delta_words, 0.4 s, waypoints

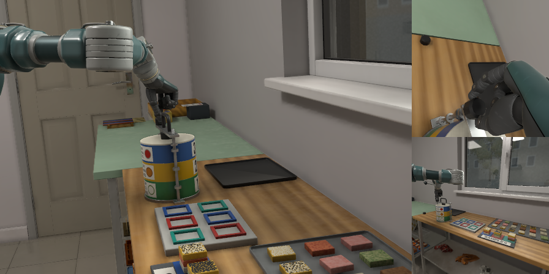R -149 220 1531, 0 100 0, 49 0 87, 7, tips 2 31 125, 28 60 125, 7 45 69, -10 41 63, -22 41 56. Base. Camera 1272, -1 18 98, 100 7 0

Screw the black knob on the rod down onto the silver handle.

R right 0 cw 1 close 7t514509497i490494496m500500499r500500500l500500499 B501501500
